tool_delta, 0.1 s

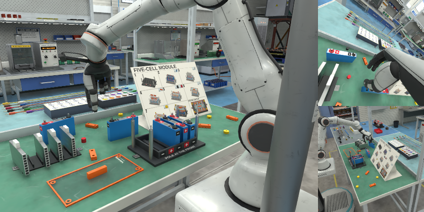R -262 284 919, 3 100 -2, -33 2 94, 44, tips 21 34 177, 34 99 178, 9 99 177, -14 57 94, -30 55 85. Base. Camera 438, 0 30 95, 100 -1 0

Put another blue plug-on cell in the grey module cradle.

R545517500498502481499t500500500i500500500m500500500r500500500l500500499 B500500500
